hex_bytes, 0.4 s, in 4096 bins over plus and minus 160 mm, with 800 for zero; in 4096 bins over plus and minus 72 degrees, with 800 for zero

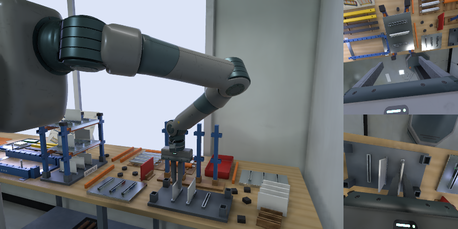R 22 472 948, 1 100 0, -93 1 36, 14. L -595 32 1161, 0 100 0, 94 0 -35, 128. Base. Camera 1342, 0 17 99, 100 0 0

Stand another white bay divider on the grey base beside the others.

8017FB7AB804806800DA87FE8057FE800800800000800800800
